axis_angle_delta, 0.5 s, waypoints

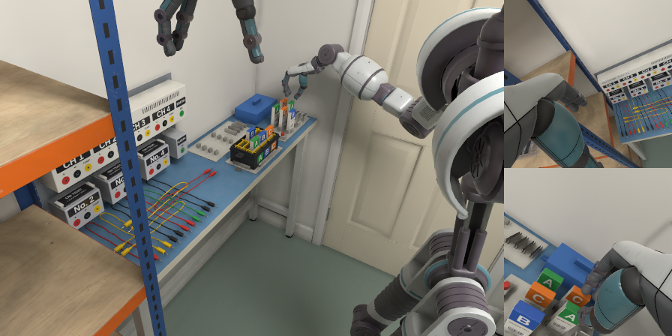R 504 -834 952, 12 -6 -99, 96 -26 13, 22, tips 21 37 153, 30 79 155, 6 80 155. L 495 152 1451, 0 0 -100, -100 0 0, 119, tips 21 14 152, 30 -130 154, 6 -130 154. Base. Camera 273 730 1651, 20 -79 -58, -96 -28 4

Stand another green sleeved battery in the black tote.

right position: 0.1 -0.1 -3.5; rotation: 0.00 0.00 1.00 1.0; gripper: 1.3; thumb: 0.0 0.5 0.0; index: 0.0 -0.7 0.0; middle: 0.0 -0.5 0.0
left position: 0.0 0.0 0.0; thumb: 0.0 0.0 0.0; middle: 0.0 0.0 0.0
base: 0.0 0.0 0.0
